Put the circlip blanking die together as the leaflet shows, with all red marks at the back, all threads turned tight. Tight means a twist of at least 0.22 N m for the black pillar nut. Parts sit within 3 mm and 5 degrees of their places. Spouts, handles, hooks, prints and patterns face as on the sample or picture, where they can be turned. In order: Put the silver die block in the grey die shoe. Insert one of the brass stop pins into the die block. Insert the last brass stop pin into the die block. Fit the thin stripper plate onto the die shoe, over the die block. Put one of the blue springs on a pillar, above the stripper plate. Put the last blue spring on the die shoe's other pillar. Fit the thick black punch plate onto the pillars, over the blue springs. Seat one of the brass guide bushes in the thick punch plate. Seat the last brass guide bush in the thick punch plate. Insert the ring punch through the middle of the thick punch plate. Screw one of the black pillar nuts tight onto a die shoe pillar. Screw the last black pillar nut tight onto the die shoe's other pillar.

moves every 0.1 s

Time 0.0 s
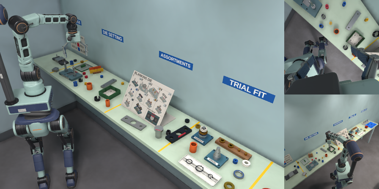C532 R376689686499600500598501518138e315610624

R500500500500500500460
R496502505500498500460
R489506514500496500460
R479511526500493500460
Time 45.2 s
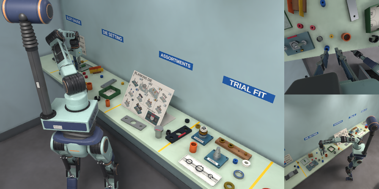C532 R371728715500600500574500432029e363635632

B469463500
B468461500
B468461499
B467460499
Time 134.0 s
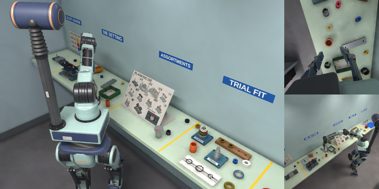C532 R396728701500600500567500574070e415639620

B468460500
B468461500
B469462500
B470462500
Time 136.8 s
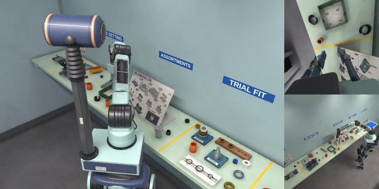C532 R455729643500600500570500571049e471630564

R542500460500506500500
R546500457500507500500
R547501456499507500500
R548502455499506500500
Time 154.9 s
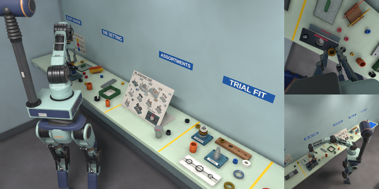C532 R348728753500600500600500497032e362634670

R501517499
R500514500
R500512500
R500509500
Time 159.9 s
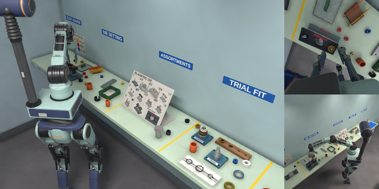C532 R348728753500600500600500497049e363633670

R500500500 B495494500
B492491500
B489487500
B487484500
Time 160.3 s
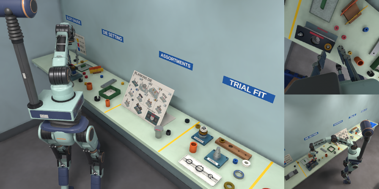C532 R351728749500600500600500497049e366634666

B485481500
B483478500
B480475500
B478473499
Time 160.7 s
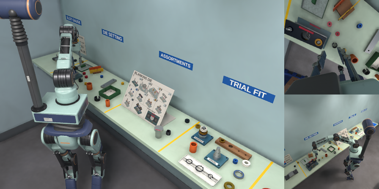C532 R360728741500600500600500497049e375634658

B476471499
B475469500
B473467500
B471465500
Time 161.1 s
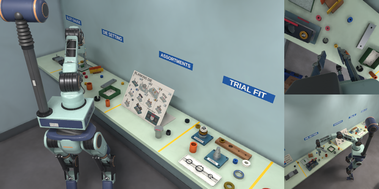C532 R374728727500600500600500497049e387634646

B471464500
B470463500
B469461499
B468460499
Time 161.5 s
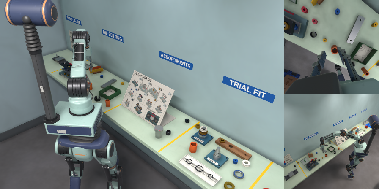C532 R390728712500600500600500497049e402634631

B468461500
B467461500
B468460500
B469461499
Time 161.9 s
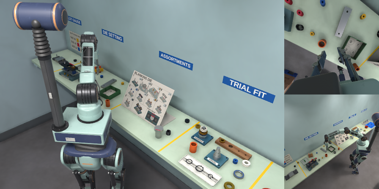C532 R405728697499600500600501497049e418634616

B469462499
B470464500
B471464500
B472465500
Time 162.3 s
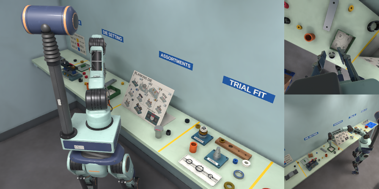C532 R420728682499600500600501497049e433634601

B474468499
B475470500
B477472500
B479473500
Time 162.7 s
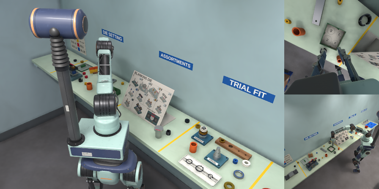C532 R432728671499600500600501497049e445634589

B481476499
B483479500
B485482500
B488485500
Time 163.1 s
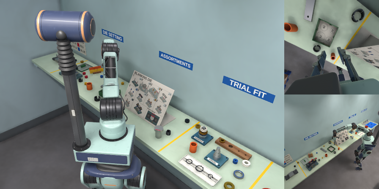C532 R440728663499600500600501497049e454634580

B491489500
B493492500
B496495500
hold
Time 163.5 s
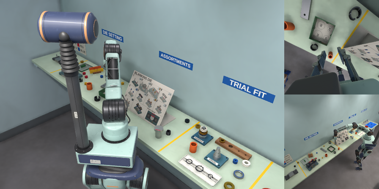C532 R443728660499600500600501497049e457634577

hold
hold
hold
hold
hold
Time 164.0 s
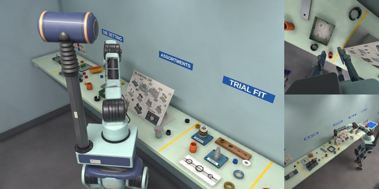C532 R443728660500600500600500497049e457634577

R507500492
R517500482
R528500470
R536500462500501500500
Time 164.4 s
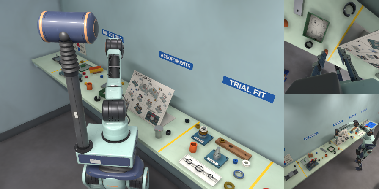C532 R452729650499600500600501496049e461625572

R541500457
R544500454500501500500
R546501451499501500500
R547501450
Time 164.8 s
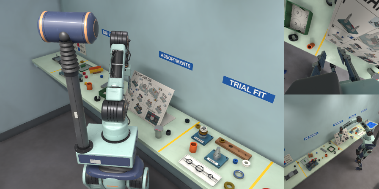C532 R471729630499600501600501495049e470610559

R547502451499501499500
R546502451499502499500
R547501451
R547501451
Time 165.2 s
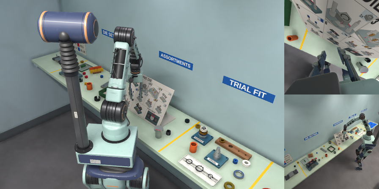C532 R491729609500600501600501493049e477601546

R547501452499501500500
R547501453
R549501456499501499500
R553501457499501499500
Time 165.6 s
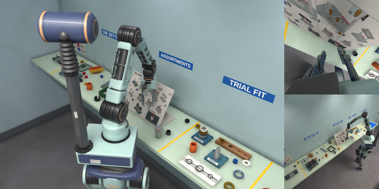C532 R512730589500600500600500491049e484596535

R555501460
R557501463499501500500
R559501467499502500500
R560501471500502499500
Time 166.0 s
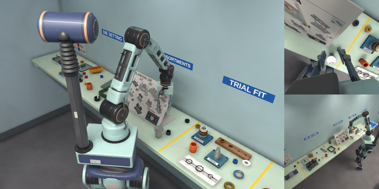C532 R533730575499600500599501490049e493596530

R562502473
R564501474499501499500
R562501476
R562501477500501499500
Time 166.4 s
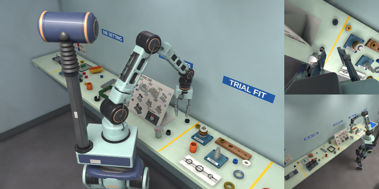C532 R563730562499600500599501488049e506601528

R563501476500502499500
R564501476500502499500
R563501477
R562501476500501499500
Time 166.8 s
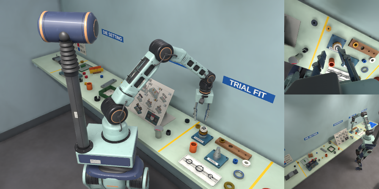C532 R587731554499600500599501486049e521611525

R563501476
R562504477500501499500
R557516479501502499500
R548531482
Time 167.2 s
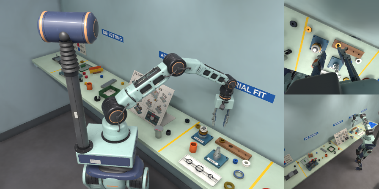C532 R615736542499600500599501484049e537627522

R531544488
R514548496
R503539501
R500526502
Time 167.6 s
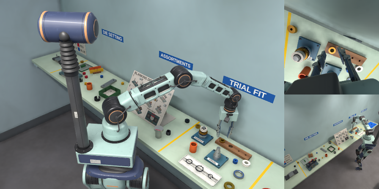C532 R621753540499600500599501484049e546643521

R500512501
R500506501
hold
hold
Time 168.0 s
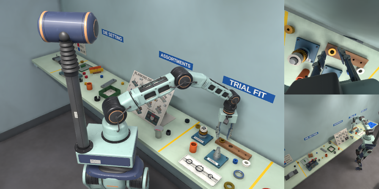C532 R621756540500600500599500484049e546644521

hold
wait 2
R500504497
R500509495
R499511496
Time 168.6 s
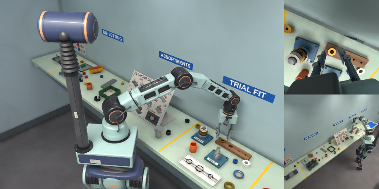C532 R621757539500600500599500484049e547645521

R500509499
R500504500
R500502500
hold
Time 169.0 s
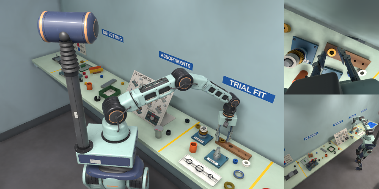C532 R621760539500600500599500484049e547646521

hold
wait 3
R500500500500500500460
R500500500500500500460
R500500500500500500460
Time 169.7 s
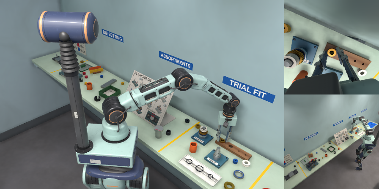C532 R621760539500600500599500484033e547646521

R500500500500500500462
hold
hold
R500496500
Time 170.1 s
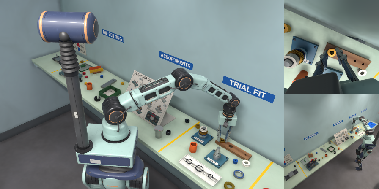C532 R621760539500600500599500484032e547646521

R500490500
R500481500
R500471500
R500460500
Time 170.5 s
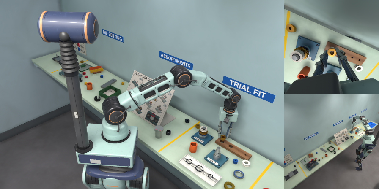C532 R621750539500600500599500484032e545642521

R500447500
R493441503
R480444508
R463458515
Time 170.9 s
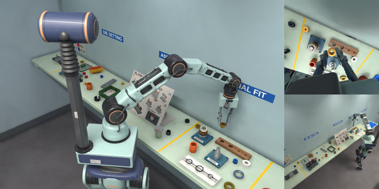C532 R615727541501600501599500484032e538627520

R449480521
R441495524499500501500
R438500525
R438500526
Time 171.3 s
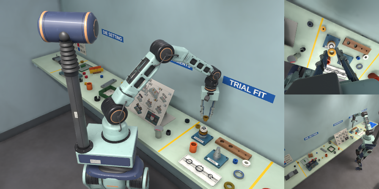C532 R594724550501600500599499484032e522610523

R438500526
R438500525
R438500526500501501500
R438499527
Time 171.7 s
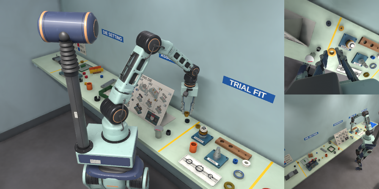C532 R564724563501600500599499483032e506601525

R439499529
R440500530
R442500532
R444500534
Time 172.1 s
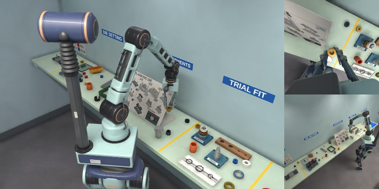C532 R538724576500600500599500483032e494596528

R443500537
R445499539
R447499541500501501500
R447500542
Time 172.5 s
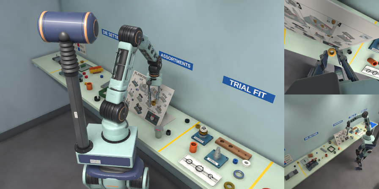C532 R515724593500600499598500482032e486596533

R448500542
R448500542
R448499542
R447500543
